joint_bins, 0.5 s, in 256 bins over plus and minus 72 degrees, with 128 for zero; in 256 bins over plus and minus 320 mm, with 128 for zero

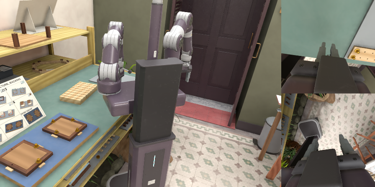R joints 52 -10 50 110 0 29 -52, 224 -403 172, 0 -1 -100, -1 -100 1, 71. L joints -24 32 31 89 -1 29 69, 420 28 85, -2 2 -100, 70 -72 -2, 19. Torso joints 794. Base. Camera -972 449 786, 81 -36 -46, -37 -93 6

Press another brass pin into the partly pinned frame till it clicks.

128 128 128 128 128 128 128 193 109 163 108 85 128 156 148 53 128 128 128 128
